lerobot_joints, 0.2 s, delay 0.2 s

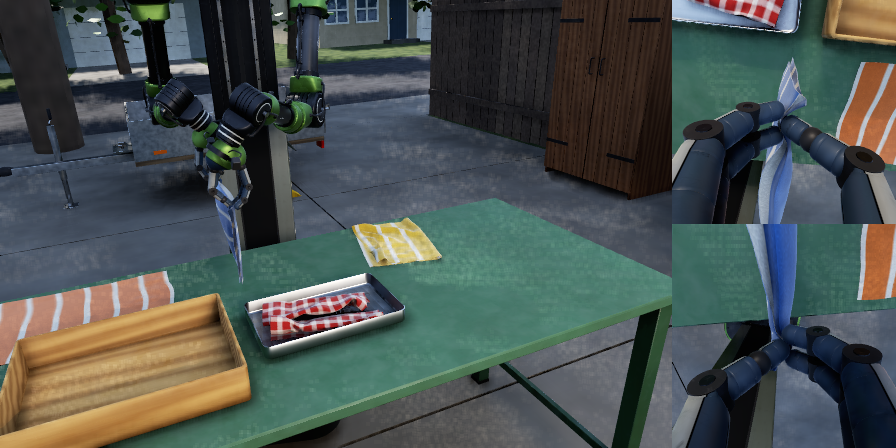R joints -17 -23 131 41 -103 103, 277 -87 268, 0 0 -100, 28 -96 0, 0, tips 0 -4 143, 12 7 145, -12 8 145. L joints -24 10 99 30 -82 133, 500 -24 267, 0 0 -100, 28 -96 0, 0, tips 0 6 142, 12 -8 145, -12 -7 145. Torso joints 838. Base. Camera 1649 111 673, -92 9 -39, 12 99 -5
{"right_j1.pos": -17.0, "right_j2.pos": -22.9, "right_j3.pos": 131.3, "right_j4.pos": 41.5, "right_j5.pos": -103.4, "right_j6.pos": 102.7, "right_grip.pos": 0, "right_thumb_x.pos": 0.0, "right_thumb_y.pos": -4.2, "right_thumb_z.pos": 142.7, "right_index_x.pos": 11.5, "right_index_y.pos": 7.1, "right_index_z.pos": 145.2, "right_middle_x.pos": -11.5, "right_middle_y.pos": 7.8, "right_middle_z.pos": 145.3, "left_j1.pos": -23.9, "left_j2.pos": 9.5, "left_j3.pos": 99.4, "left_j4.pos": 29.7, "left_j5.pos": -81.6, "left_j6.pos": 133.1, "left_grip.pos": 0, "left_thumb_x.pos": 0.0, "left_thumb_y.pos": 6.2, "left_thumb_z.pos": 142.4, "left_index_x.pos": 11.5, "left_index_y.pos": -8.3, "left_index_z.pos": 145.0, "left_middle_x.pos": -11.5, "left_middle_y.pos": -7.2, "left_middle_z.pos": 144.8, "t1.pos": 837.5, "forward.pos": 0.0, "left.pos": 0.0, "turn_left.pos": 0.0}

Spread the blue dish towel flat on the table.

{"right_j1.pos": -27.7, "right_j2.pos": -23.2, "right_j3.pos": 125.3, "right_j4.pos": 34.8, "right_j5.pos": -93.1, "right_j6.pos": 106.5, "right_grip.pos": 0, "right_thumb_x.pos": 0.0, "right_thumb_y.pos": 4.6, "right_thumb_z.pos": 138.5, "right_index_x.pos": 11.5, "right_index_y.pos": -0.6, "right_index_z.pos": 141.9, "right_middle_x.pos": -11.5, "right_middle_y.pos": 0.0, "right_middle_z.pos": 142.0, "left_j1.pos": -19.3, "left_j2.pos": 4.2, "left_j3.pos": 98.1, "left_j4.pos": 36.1, "left_j5.pos": -75.6, "left_j6.pos": 124.3, "left_grip.pos": 0, "left_thumb_x.pos": 0.0, "left_thumb_y.pos": -1.5, "left_thumb_z.pos": 139.0, "left_index_x.pos": 11.5, "left_index_y.pos": -0.6, "left_index_z.pos": 141.5, "left_middle_x.pos": -11.5, "left_middle_y.pos": -0.2, "left_middle_z.pos": 141.8, "t1.pos": 837.5, "forward.pos": 0.0, "left.pos": 0.1, "turn_left.pos": 0.0}
